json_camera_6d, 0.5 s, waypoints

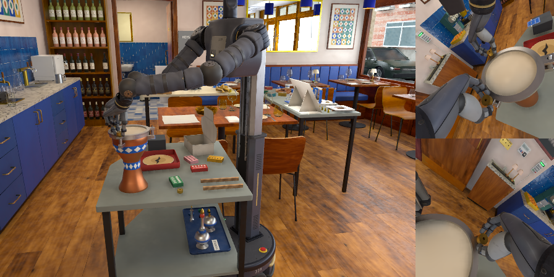R -430 -76 1475, 0 96 30, -100 2 -8, 24, tips 15 28 124, 24 67 125, 6 66 125, -10 41 58, -22 40 53. L -365 -25 1315, -1 96 29, 76 20 -63, 24, tips 17 -28 124, 24 -66 125, 6 -67 125, -10 -40 58, -22 -41 53. Base. Camera 666, 0 -95 -30
{"right": {"position": [-0.430, -0.076, 1.475], "rotation": [0.081, 0.296, -0.952, -0.997, 0.022, -0.078], "gripper": 0.024, "thumb": [0.015, 0.028, 0.124], "index": [0.024, 0.067, 0.125], "middle": [0.006, 0.066, 0.125], "ring": [-0.010, 0.041, 0.058], "little": [-0.022, 0.040, 0.053]}, "left": {"position": [-0.365, -0.025, 1.315], "rotation": [0.656, -0.217, 0.723, 0.755, 0.197, -0.625], "gripper": 0.024, "thumb": [0.017, -0.028, 0.124], "index": [0.024, -0.066, 0.125], "middle": [0.006, -0.067, 0.125], "ring": [-0.010, -0.040, 0.058], "little": [-0.022, -0.041, 0.053]}, "base": [0.000, 0.000, 0.000]}

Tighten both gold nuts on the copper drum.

{"right": {"position": [-0.429, -0.076, 1.476], "rotation": [0.723, 0.210, -0.658, -0.691, 0.210, -0.692], "gripper": 0.030, "thumb": [0.015, 0.025, 0.124], "index": [0.024, 0.070, 0.126], "middle": [0.006, 0.069, 0.125], "ring": [-0.010, 0.041, 0.062], "little": [-0.022, 0.041, 0.055]}, "left": {"position": [-0.363, -0.026, 1.316], "rotation": [-0.002, -0.293, 0.956, 1.000, 0.003, 0.003], "gripper": 0.028, "thumb": [0.016, -0.026, 0.124], "index": [0.024, -0.068, 0.125], "middle": [0.006, -0.069, 0.125], "ring": [-0.010, -0.040, 0.058], "little": [-0.022, -0.041, 0.053]}, "base": [0.000, 0.000, 0.000]}
